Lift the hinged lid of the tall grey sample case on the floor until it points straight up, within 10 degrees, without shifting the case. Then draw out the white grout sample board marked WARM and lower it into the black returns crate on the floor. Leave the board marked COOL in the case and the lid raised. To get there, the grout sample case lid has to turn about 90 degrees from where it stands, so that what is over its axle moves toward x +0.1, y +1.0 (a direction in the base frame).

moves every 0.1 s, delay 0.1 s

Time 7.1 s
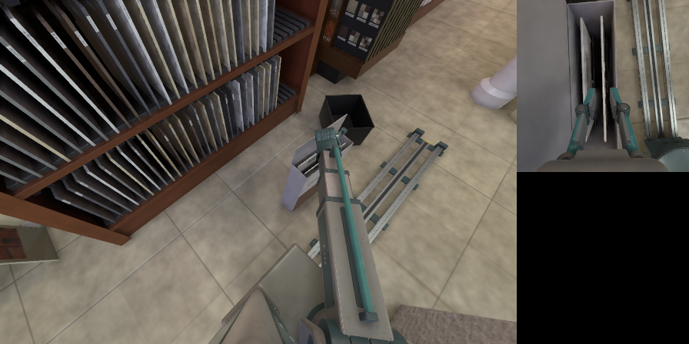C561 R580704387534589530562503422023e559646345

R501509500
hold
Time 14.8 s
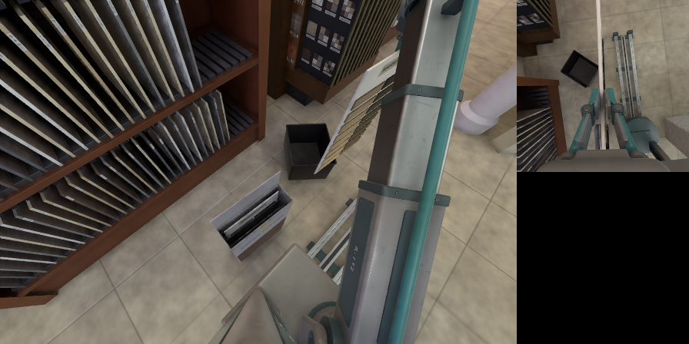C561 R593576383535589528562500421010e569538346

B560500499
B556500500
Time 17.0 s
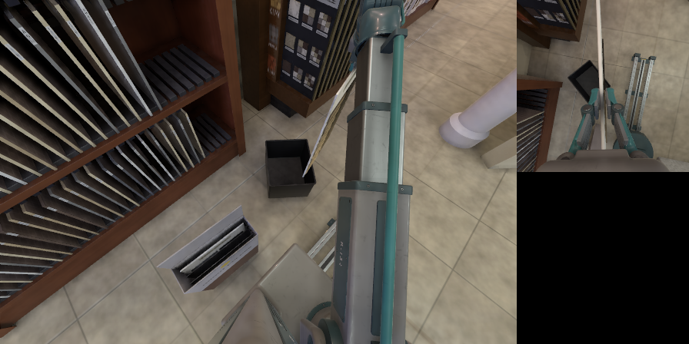C561 R575602401525589539585500447010e558561356

R462547533499480501500
R463547534499480500500
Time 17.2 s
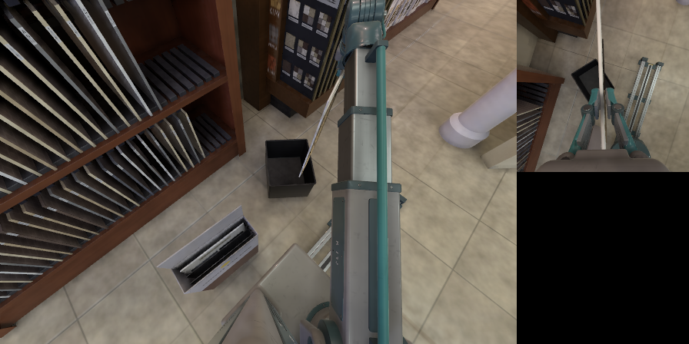C561 R568611407520589542590500457010e555569359

R463547534499480500500
R463547533499481500500
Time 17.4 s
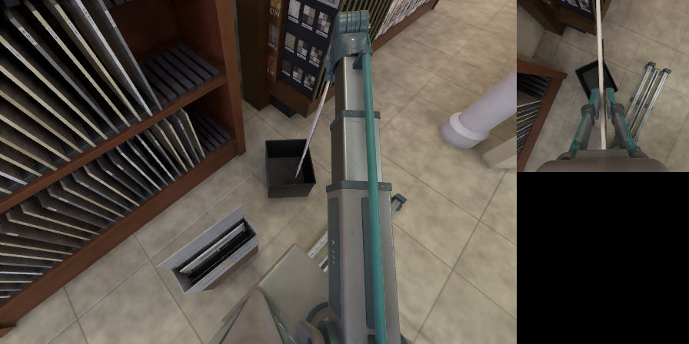C561 R562620413515589543595500468010e552576364

R463547532499481501500
R464546531499482501500
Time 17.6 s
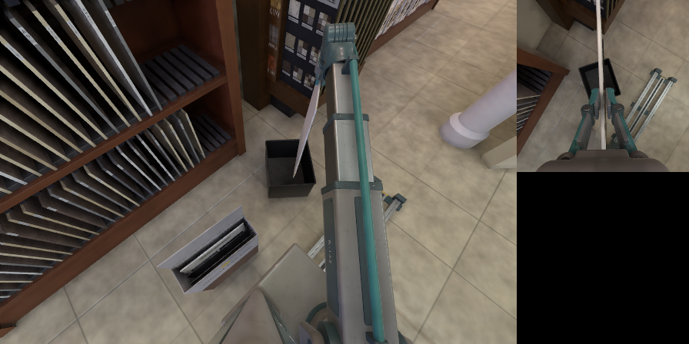C561 R556628418510589545598500479010e550584369

R469544528500484501500
R474542523500487500500
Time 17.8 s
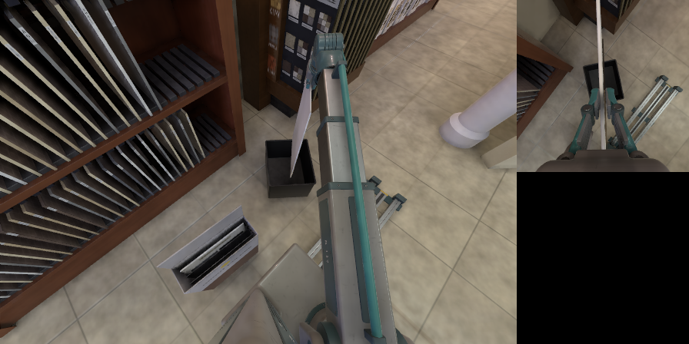C561 R549637424504589545600500491010e547591374

R481539516500490500500
R487535509499493500500
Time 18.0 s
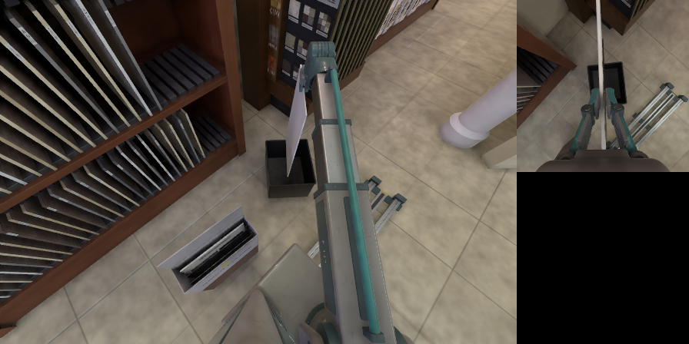C561 R545645429500589546600500499010e545598378

R494522504
R498509501
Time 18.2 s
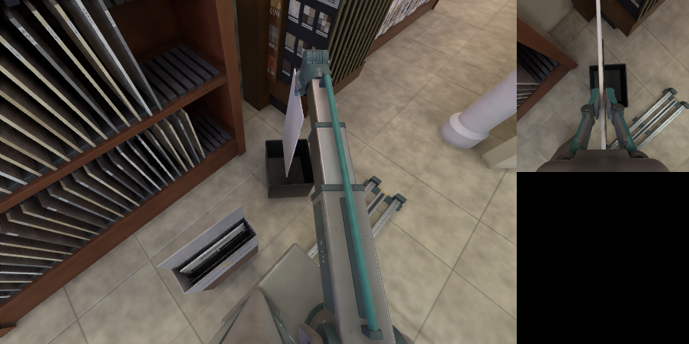C561 R542652431498589546600500504010e544604380

hold
hold
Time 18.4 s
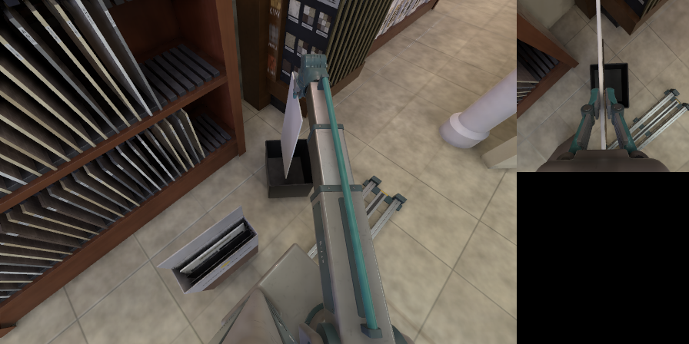C561 R541655431497589545600501505010e543606381

hold
hold
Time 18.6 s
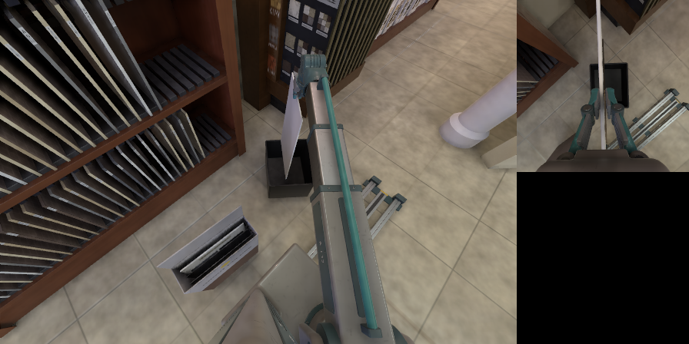C561 R541655432497589545600500505010e543606381

hold
R501495498
